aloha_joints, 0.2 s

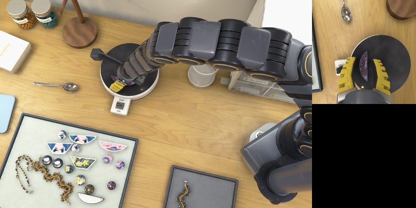R joints -23 17 -14 27 131 5 65, 402 256 60, 34 25 -91, 56 -83 -1, 37. Camera 59 346 865, 26 -16 -95, -53 -85 0
[-0.405, 0.303, -0.238, 0.476, 2.291, 0.083, 1.136, 0.42]

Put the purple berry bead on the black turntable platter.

[-0.436, 0.291, -0.210, 0.484, 2.262, 0.078, 1.138, 0.40]
